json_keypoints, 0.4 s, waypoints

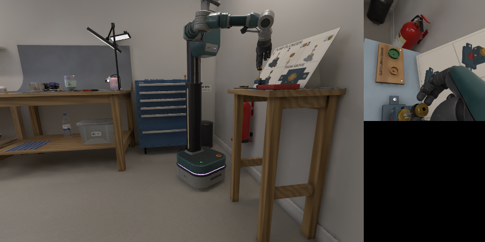R 584 -92 993, 0 0 -100, -51 86 0, 25, tips 15 27 124, 23 67 125, 6 67 126, -10 40 66, -21 39 60. Base. Camera 1120 -1023 884, -79 57 -20, 59 81 -2
{"arm": {"points": [584.1, -91.8, 1112.7, 595.7, -111.7, 992.8, 572.8, -73.1, 992.6], "thumb": [14.9, 27.4, 124.5], "index": [23.2, 67.1, 125.5], "middle": [6.2, 67.3, 125.9], "ring": [-10.1, 40.2, 66.0], "little": [-21.0, 38.7, 59.8]}, "base": [0.0, 0.0, 0.000]}

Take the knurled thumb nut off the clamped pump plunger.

{"arm": {"points": [583.2, -90.0, 1112.7, 576.9, -111.2, 992.6, 590.7, -67.9, 992.8], "thumb": [14.5, 27.1, 124.5], "index": [23.1, 67.4, 125.5], "middle": [6.2, 67.1, 125.8], "ring": [-10.1, 40.3, 65.9], "little": [-20.7, 38.6, 59.9]}, "base": [-0.5, 0.6, -0.001]}
